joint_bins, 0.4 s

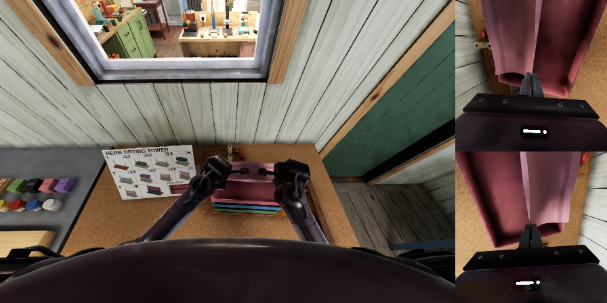R joints -14 13 -18 123 42 -91 72, 403 -211 227, 27 -2 -96, 96 -5 27, 2. L joints 3 11 -41 111 3 -94 127, 416 22 227, 27 -2 -96, -96 6 -27, 2. Torso joints 942. Base. Head 0 54. Camera 126 -1 843, 58 0 -82, 0 -100 0

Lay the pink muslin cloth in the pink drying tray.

114 123 129 129 130 140 124 10 121 135 121 129 131 135 133 13 128 128 128 128 128 128
